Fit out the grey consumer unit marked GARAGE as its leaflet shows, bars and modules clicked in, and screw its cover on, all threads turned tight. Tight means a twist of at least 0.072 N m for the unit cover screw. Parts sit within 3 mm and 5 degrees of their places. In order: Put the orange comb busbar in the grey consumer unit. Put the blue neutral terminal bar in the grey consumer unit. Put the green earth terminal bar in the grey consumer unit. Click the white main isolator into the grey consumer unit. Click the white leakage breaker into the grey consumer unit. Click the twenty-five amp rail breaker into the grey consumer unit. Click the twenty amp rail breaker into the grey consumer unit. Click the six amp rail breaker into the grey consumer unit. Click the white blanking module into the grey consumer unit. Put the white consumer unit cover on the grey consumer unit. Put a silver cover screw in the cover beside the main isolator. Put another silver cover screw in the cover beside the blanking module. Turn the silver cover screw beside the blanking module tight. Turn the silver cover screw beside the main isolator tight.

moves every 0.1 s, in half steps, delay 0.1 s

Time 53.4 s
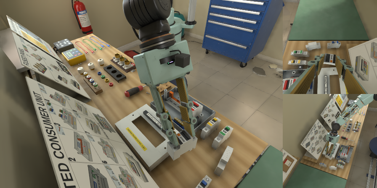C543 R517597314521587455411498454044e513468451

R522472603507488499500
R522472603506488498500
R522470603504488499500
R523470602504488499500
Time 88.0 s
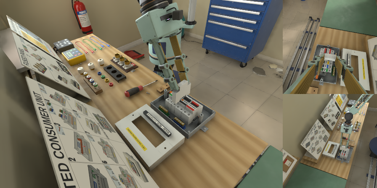C543 R521589362529589463422499437043e514439480

R462518587506504501500
R477550554506502501500
R492576519
R502588499
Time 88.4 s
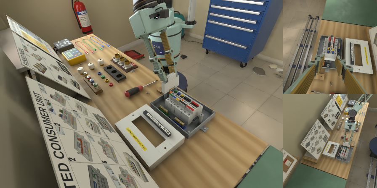C543 R515598377528589464421500439043e509436485

R502576496
R500544500
hold
hold
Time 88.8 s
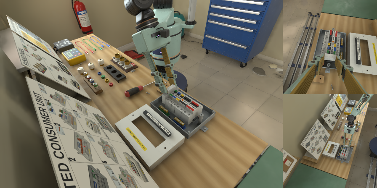C543 R515608376528589465421501439043e508441479

hold
R502502499
R500504497
R500510497
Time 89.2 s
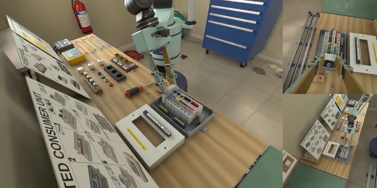C543 R515608376527590465421500439043e508441479

R502514499500502500500
R500516500
R500516500
R500514500
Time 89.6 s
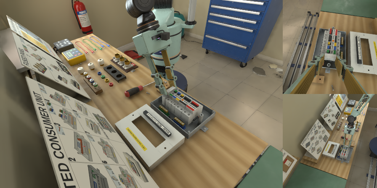C543 R515611376527590465420500440044e508442477

R500514500
R502516499
R502520499501500502500
hold
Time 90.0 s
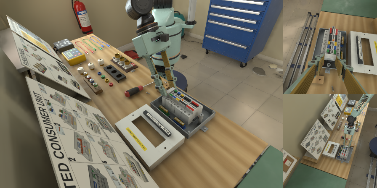C543 R515613376528589464420500440044e508443476

hold
hold
hold
R500506500
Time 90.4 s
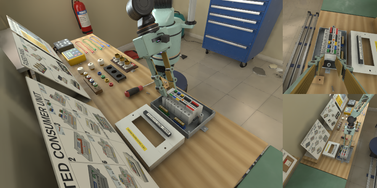C543 R515613376527589464420500440043e508443476

R500504500501500502512
R500502500
hold
hold
hold
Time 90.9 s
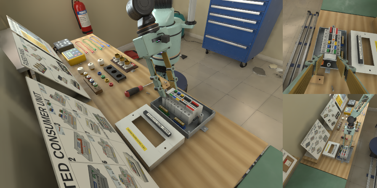C543 R515613376527590465420500440056e508443476

hold
R499470496495478509506
R497442490488452520514
R494440487483432529500
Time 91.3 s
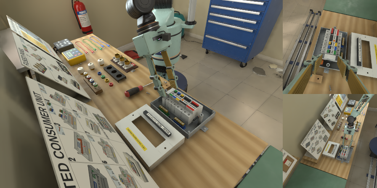C543 R515609375527590465428495431065e508442477

R491468479480420536507
R491488473480412539500
R489494470482412538508
R486500467485412538500
